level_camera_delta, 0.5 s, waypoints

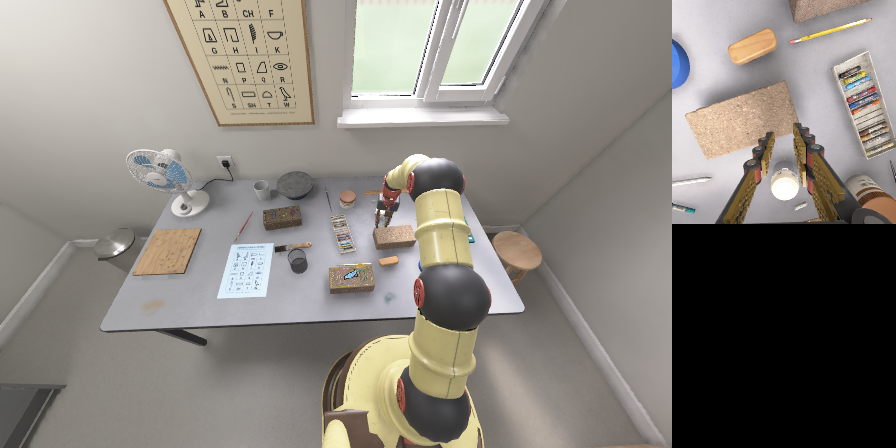R 228 882 668, -1 100 0, -99 -1 16, 30. Base. Head -3 53. Camera 992, 0 80 60, 100 0 0

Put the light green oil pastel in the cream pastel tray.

R527500492500488499500 B500500500
